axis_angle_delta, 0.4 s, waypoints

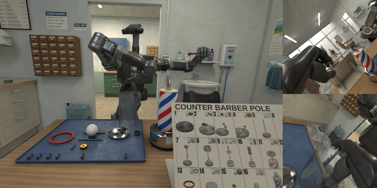R 331 -197 205, -13 -18 -98, -92 -34 18, 96, tips 15 -21 119, 21 114 120, 4 112 122, -12 113 118, -28 111 97. L 442 269 426, 48 -51 -71, -39 60 -69, 16, tips 15 -31 124, 21 -62 125, 4 -62 126, -12 -62 122, -28 -65 109. Base. Camera 1103 -502 397, -87 45 -22, 45 89 2

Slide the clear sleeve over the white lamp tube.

right position: -0.1 0.0 0.0; thumb: 0.1 0.9 0.2; index: -0.1 -1.0 0.4; middle: 0.0 -0.4 0.1; ring: 0.0 -0.8 0.4; little: 0.0 -0.8 0.5
left position: -0.1 0.0 0.0; rotation: 0.94 0.33 0.06 0.1; index: 0.0 -0.1 0.0; middle: 0.0 0.0 0.0; ring: 0.0 0.0 0.0; little: 0.0 0.0 0.0
base: 0.0 0.0 0.0
